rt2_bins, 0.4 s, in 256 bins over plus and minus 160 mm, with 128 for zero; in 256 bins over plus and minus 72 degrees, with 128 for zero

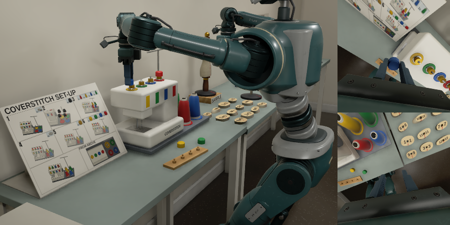R 361 -323 300, 1 0 -100, -18 -98 0, 46. L 517 193 294, -1 0 -100, 41 -91 0, 31. Base. Camera -335 1295 599, 50 -81 -30, -85 -53 0

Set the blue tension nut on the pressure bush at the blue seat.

0 128 128 128 128 128 128 149 137 83 146 129 127 157 253 128 128 128
